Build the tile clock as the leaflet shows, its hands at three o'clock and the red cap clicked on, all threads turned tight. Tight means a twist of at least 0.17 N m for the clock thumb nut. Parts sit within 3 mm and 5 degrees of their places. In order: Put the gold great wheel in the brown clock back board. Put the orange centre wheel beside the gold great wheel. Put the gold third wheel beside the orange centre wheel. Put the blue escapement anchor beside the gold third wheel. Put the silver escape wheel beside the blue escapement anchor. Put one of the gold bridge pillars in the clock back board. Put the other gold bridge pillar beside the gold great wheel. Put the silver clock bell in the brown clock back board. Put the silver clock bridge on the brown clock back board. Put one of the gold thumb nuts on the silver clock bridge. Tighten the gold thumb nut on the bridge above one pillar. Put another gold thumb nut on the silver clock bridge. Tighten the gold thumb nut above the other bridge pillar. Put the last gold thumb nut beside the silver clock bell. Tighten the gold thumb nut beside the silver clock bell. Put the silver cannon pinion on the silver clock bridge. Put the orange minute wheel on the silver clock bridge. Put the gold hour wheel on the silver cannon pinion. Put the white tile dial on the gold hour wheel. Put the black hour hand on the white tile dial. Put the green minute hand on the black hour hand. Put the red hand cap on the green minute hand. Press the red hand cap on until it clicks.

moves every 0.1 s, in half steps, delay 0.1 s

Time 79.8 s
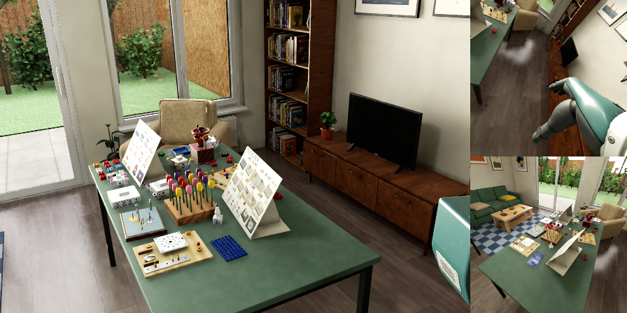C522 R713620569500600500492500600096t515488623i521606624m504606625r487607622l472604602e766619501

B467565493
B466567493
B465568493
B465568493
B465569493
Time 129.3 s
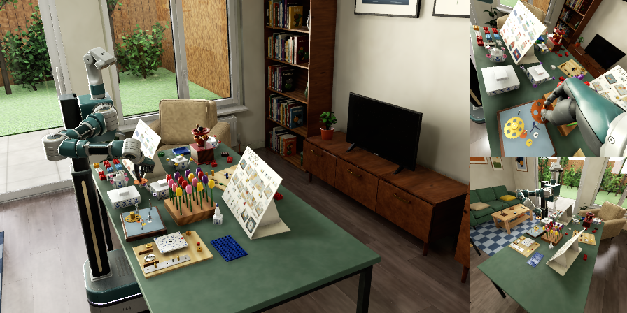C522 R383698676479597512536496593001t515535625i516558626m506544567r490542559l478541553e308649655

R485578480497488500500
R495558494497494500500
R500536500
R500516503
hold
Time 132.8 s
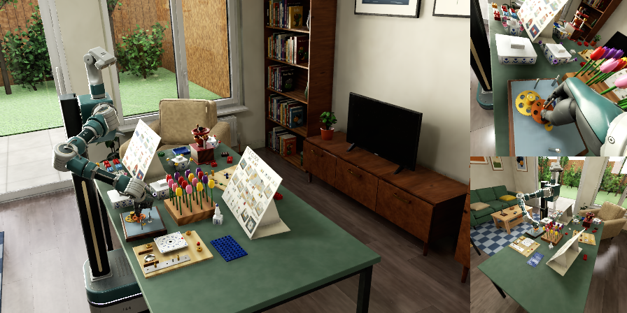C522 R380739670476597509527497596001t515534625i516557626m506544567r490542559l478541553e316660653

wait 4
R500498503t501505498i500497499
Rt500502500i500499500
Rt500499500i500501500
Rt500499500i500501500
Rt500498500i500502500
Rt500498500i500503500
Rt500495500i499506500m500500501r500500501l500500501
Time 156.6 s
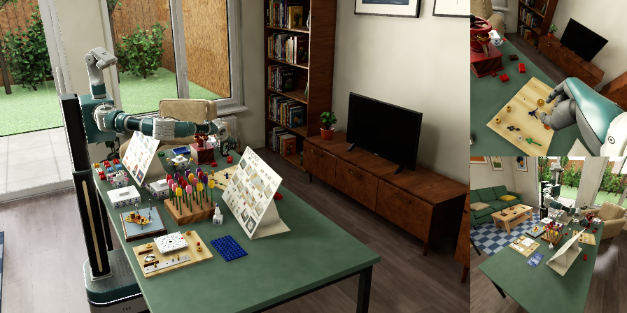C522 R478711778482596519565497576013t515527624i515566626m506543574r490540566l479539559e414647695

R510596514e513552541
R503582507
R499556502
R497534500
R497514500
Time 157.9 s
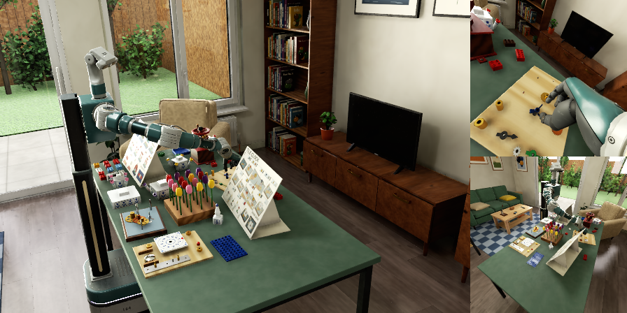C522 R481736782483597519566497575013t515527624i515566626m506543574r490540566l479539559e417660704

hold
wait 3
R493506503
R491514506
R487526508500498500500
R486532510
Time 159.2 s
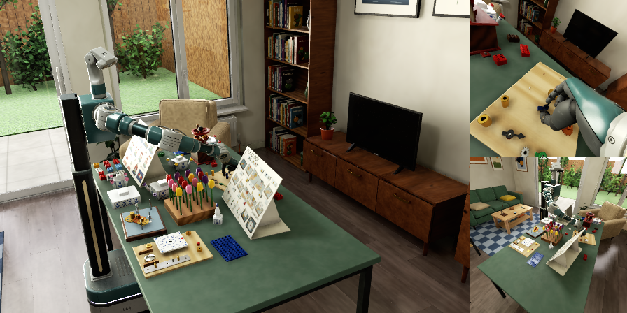C522 R479743784482597519565497576013t515527624i515566626m506543574r490540566l479539559e416664706

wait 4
Rt499505500i500494500
hold
Rt500504500i501494500
Rt500504500i501494500
Ri500494500
Rt500504500i500494499
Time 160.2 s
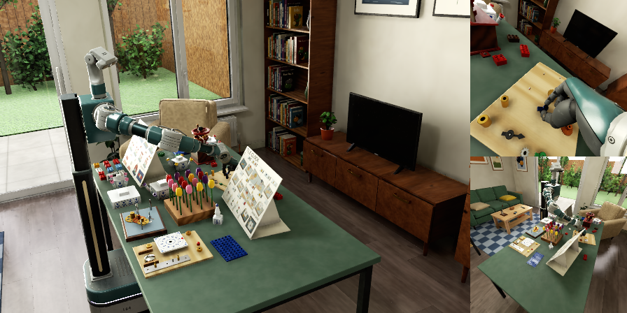C522 R479743784482597519565497576004t515533624i516559626m506543574r490540566l479539559e416664706

Rt501502499
Rt501505498i501493497m500500497r500500498l500500498
Rt501506498r500500497
Rt500508498i501493498m500500497l500500497
Rt500507499m500500497r500500497
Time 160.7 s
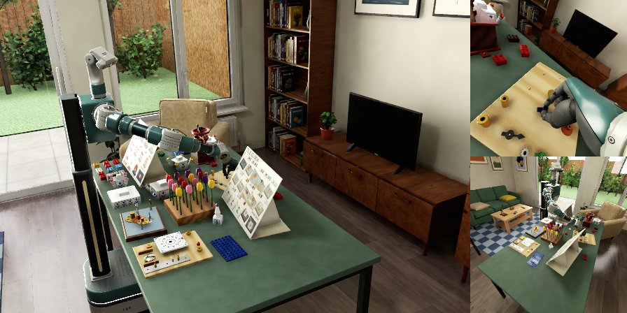C522 R479743784482597519565497576002t515533624i516556625m506544572r490540564l479539558e416664706

Rm500500497r500500497l500501498
hold
R497494500t501506498m500500497r500501498l500501498
R497484500
R496466502
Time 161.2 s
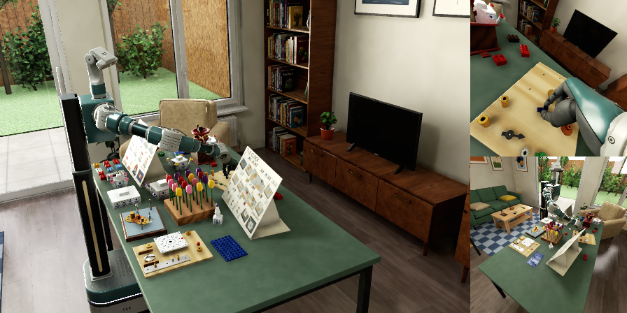C522 R479743784482597519565497576002t515533625i516556626m506544568r490540561l478540555e416664706

R496444502r499501499e506464492
R496422502
R497404500
R497394500
R499392502
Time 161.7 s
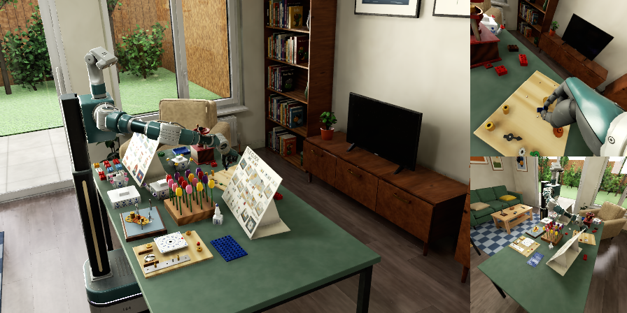C522 R479728784483597519565496576002t515533624i516556626m506544567r490542559l478541554e416654702

R498392503
R496392502
R496398502e498450496
R499412502
R499434502
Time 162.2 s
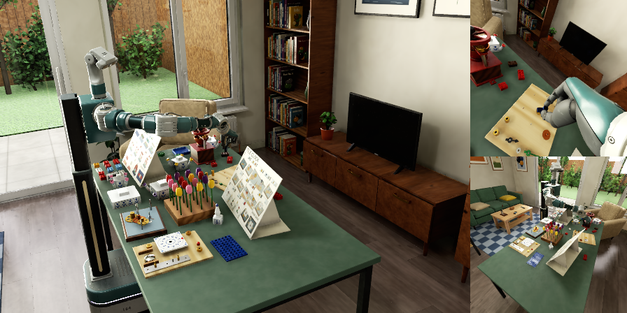C522 R479700784483597519565496576002t515533624i516556626m506544567r490542559l478541554e415642698

R497456500
R497476500
hold
R496498502
hold
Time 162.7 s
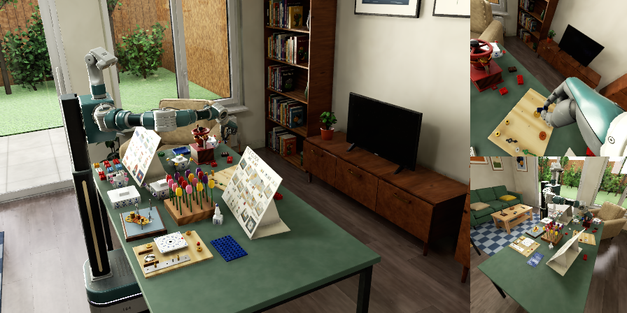C522 R479690784483597519565497576002t515533624i516556626m506544567r490542559l478541554e415637697

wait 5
B497499498
B489496493
B476492484
R492496497 B463488475
B452485467
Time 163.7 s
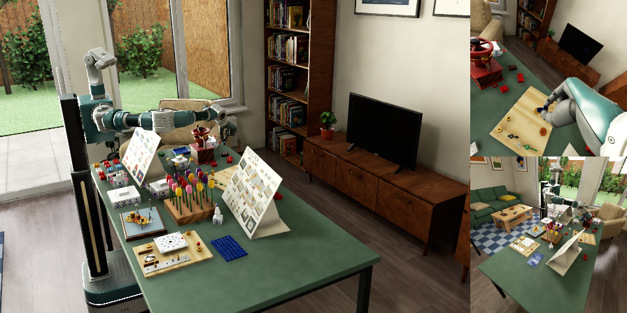C522 R476691778483597519566497575002t515533624i516556626m506544567r490542559l478541554e410637692

B444483462
B439482458
B436481457
B437482457
B441483460
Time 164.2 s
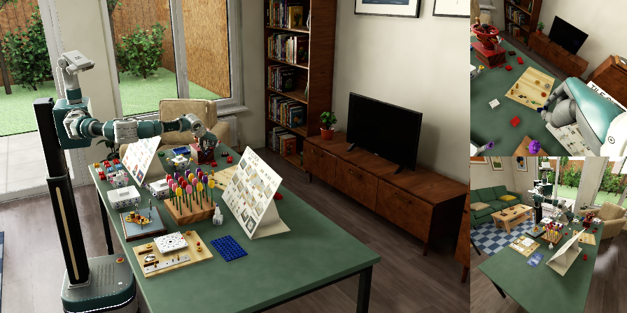C522 R452690736486597522576497565002t515533624i516556626m506544567r490542559l478541554e375637660

B447484463
B455486469
B466489476
B478493485
B490497493
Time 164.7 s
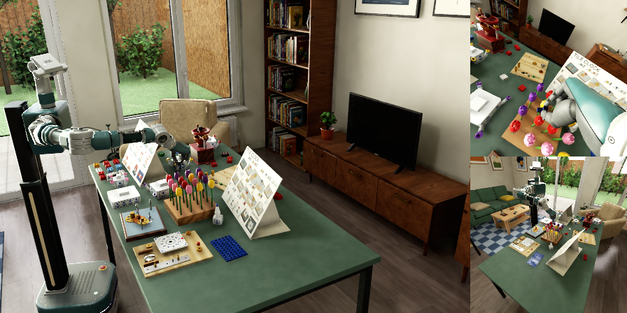C522 R425690701489597524584496555002t515533624i516556626m506544567r490542559l478541554e340637637

hold
hold
hold
hold
hold
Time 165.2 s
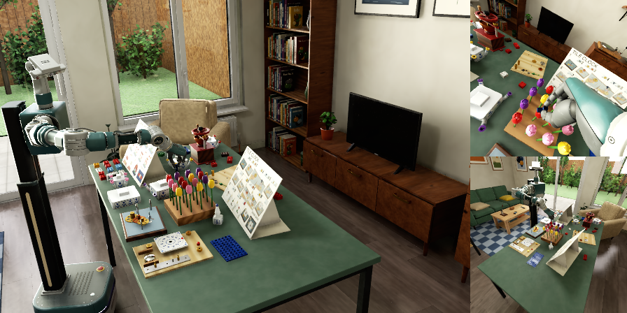C522 R423691699489597523584497554002t515533624i516556626m506544567r490542559l478541554e337637635

hold
hold
hold
R496486502
R494474498500502500500
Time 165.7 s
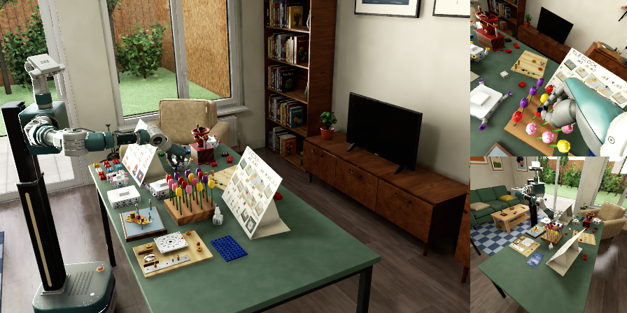C522 R423690699489597523584497554002t515533624i516556626m506544567r490542559l478541554e336637634

R482462490500510500500
R468460480500520500500
R452470471500530500500
R442486464500536500500
R440498463500538500500
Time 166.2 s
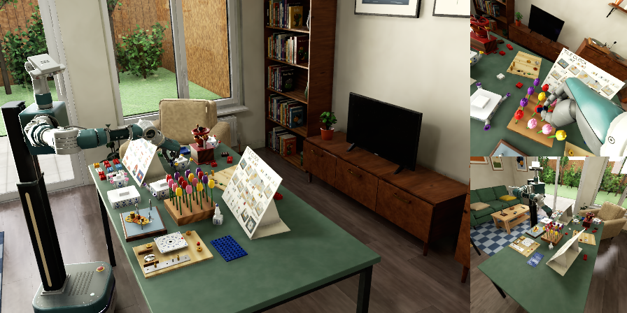C522 R417683695492597525591497542002t515533624i516556626m506544567r490542559l478541554e329633628

R440498463502538501500e438496457
R442498464502540501500e439496462
R440498463500540500500e441506466
R440502463499540502500
R440508463500538503500t502507498i501495498
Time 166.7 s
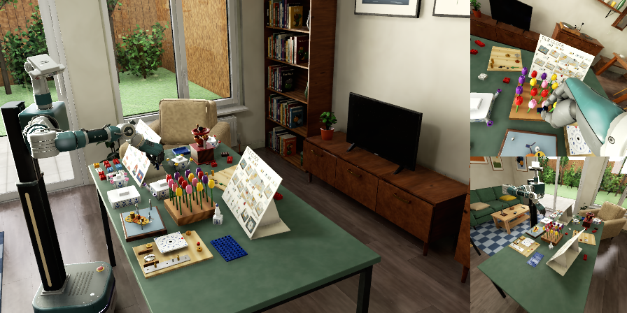C522 R402683684502596527600496508002t515533624i516556626m506544567r490542559l478541554e312632617

R446536465502536501500
R452568471500532500500
R468596483499520502500
R483610493499508502500
R493616500
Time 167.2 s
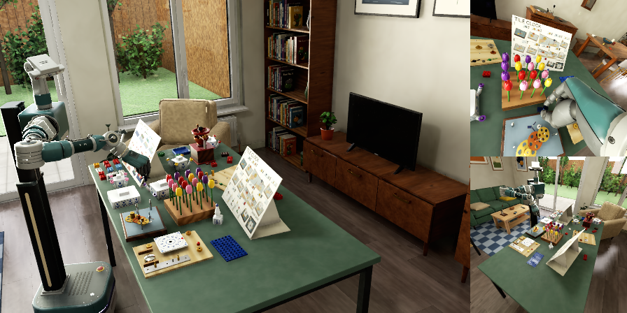C522 R390695676509596526598496479002t516534624i516556626m506544567r490542559l478541554e302640612

R494614501
R496602502500500500500
R496588502
R496562502
R496538502
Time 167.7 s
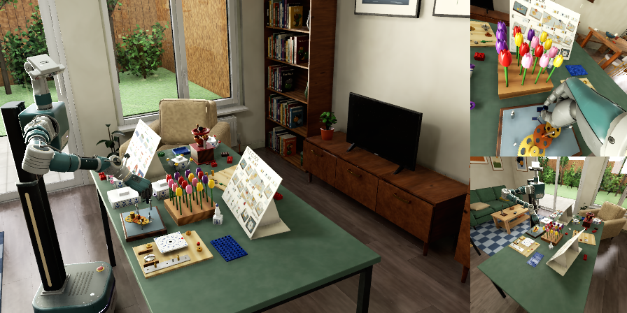C522 R390723675509596525598497478002t516534624i516557626m506544567r490542559l478541554e308645614

R496514502
hold
R499498502
hold
hold
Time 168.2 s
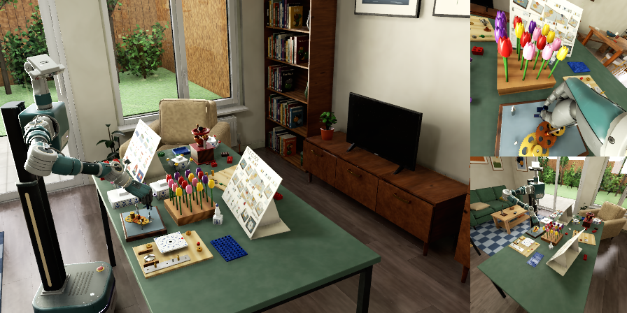C522 R390728675509596525598497478002t516534624i516557626m506544567r490542559l478541554e310647615

hold
hold
Rt500506498i501493498
hold
hold
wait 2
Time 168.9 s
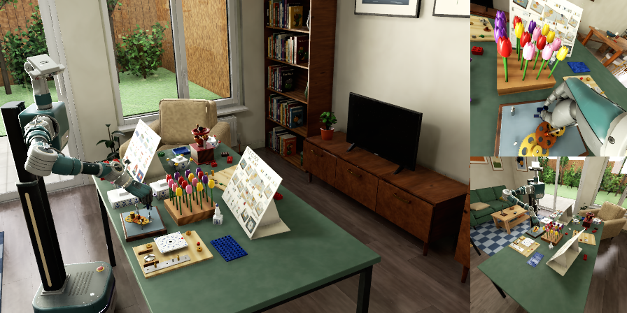C522 R390729675509596525598497478002t515533624i516556626m506544567r490542559l478541554e310647615

R500498503
R502498501
hold
hold
hold
R497502500500504500500
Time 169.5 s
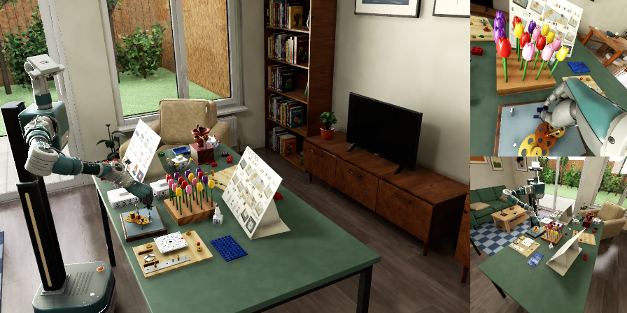C522 R390728675509596525598497478002t515533624i516556626m506544567r490542559l478541554e310647615

R498508499500506500500
R500512497498506499500
R501514496498506499500
R500516497
R500514500
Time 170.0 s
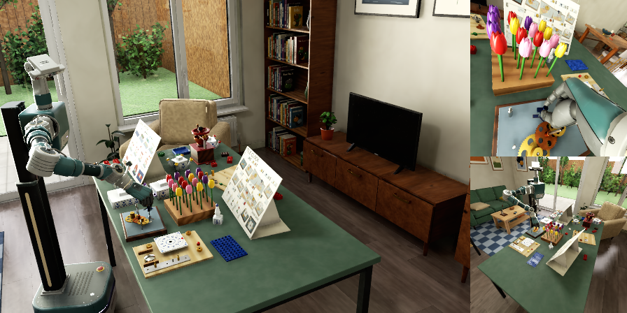C522 R391731674510596524596496474002t515533624i516556626m506544567r490542559l478541554e311648615

R499510502
hold
hold
hold
R497506500
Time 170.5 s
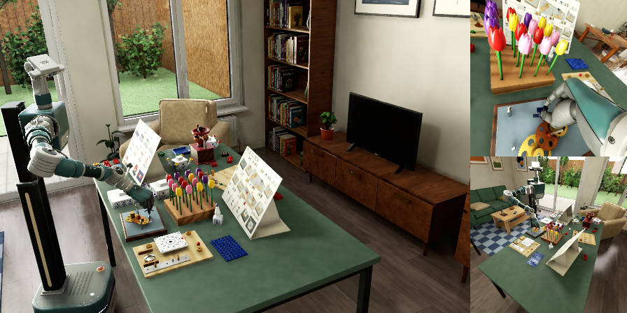C522 R391733674511596524596496473002t515533624i516556626m506544567r490542559l478541554e312649616

R497514500
R496526502499502502500
R498530503e516506509
R499526502e513502506
R497516500
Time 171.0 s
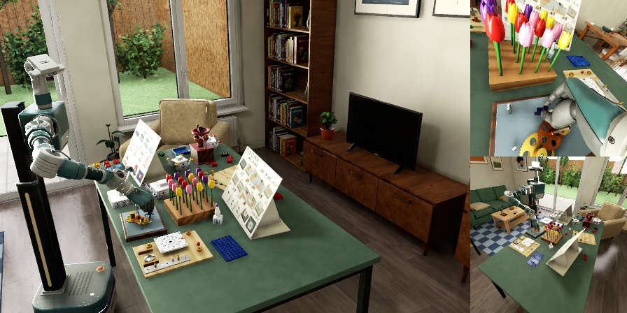C522 R391739674510597524596497473002t515533624i516556626m506544567r490542559l478541554e314650617

R497508500
hold
hold
hold
R499498502t500505499i500495499
Rt500502500i500498500
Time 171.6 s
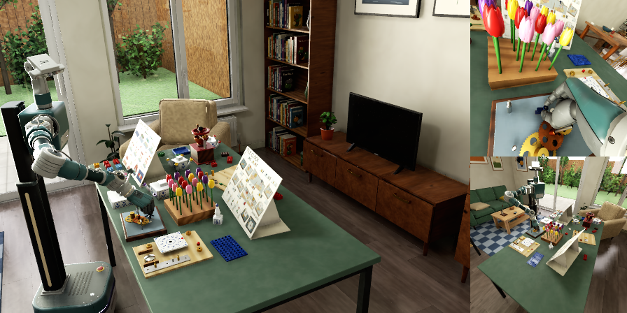C522 R391740674510597524596497473002t515533624i516556626m506544567r490542559l478541554e315651617

Rt500499500i500501500
Rt500499500
Rt500498500i500502500
Rt500498500i500503500
Rt500496500i499504500
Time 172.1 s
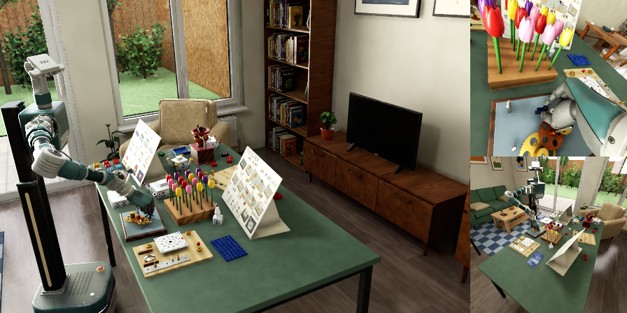C522 R391740674510597524596497473004t515531624i516557626m506544567r490542559l478541554e315650617

Rt500498500
Rt501500500
Rt500502500
Ri500501500
hold
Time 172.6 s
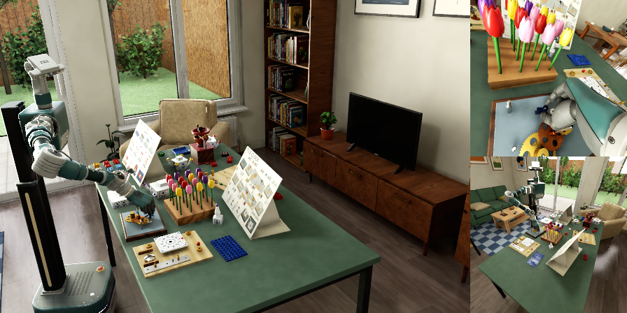C522 R391740674510597524596497473007t515530624i515561626m506544567r490542559l478541554e315650617

Ri500501500
Ri499503500m500499503r500499503l500500502
Rm500500505r500499505
Rt501499500m500500505
Rt500499500m500500502l500500502
Ri500500499m500500502r500500502
hold
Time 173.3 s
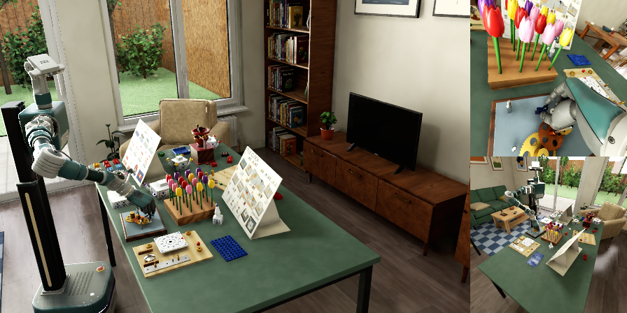C522 R391740674510597524596497473009t515530624i515564626m506543572r490541564l478541556e315650617

Rl501500501
Rm500500501
R497496500
R497488500m500500501r500500501l500499501
R499476502
R498452503
R498430503l501500501
